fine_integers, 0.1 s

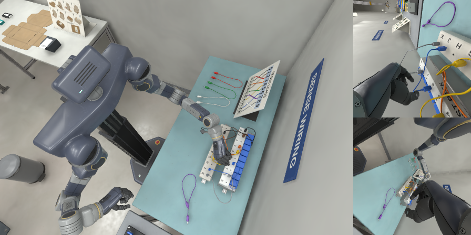R 281 -303 348, 56 10 -82, -18 98 0, 14, tips 15 26 124, 15 68 125, 6 43 74, -10 40 66, -22 39 59. L 608 86 165, 78 -4 -62, -1 100 -8, 15, tips 15 -26 124, 15 -68 125, 6 -43 74, -10 -40 66, -21 -39 59. Base. Camera 574 -203 1222, -29 35 -89, 89 44 -12
28056,-30312,34757,-2258,25236,706,1437,1514,2626,12435,1549,6795,12528,610,4330,7421,-964,4046,6598,-2156,3922,5947,60806,8586,16502,-570,22393,-763,1469,1516,-2606,12435,1509,-6830,12504,619,-4320,7361,-999,-3998,6575,-2128,-3885,5928,0,0,0

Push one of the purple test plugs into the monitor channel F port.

28096,-30315,34743,-2258,25236,703,1412,1527,2591,12418,1542,6763,12510,607,4322,7423,-967,4038,6566,-2114,3933,5908,60309,8132,17890,-1610,22076,-2441,1481,1518,-2540,12438,1444,-6832,12491,605,-4343,7377,-1006,-3996,6588,-2097,-3888,5928,-1,0,1
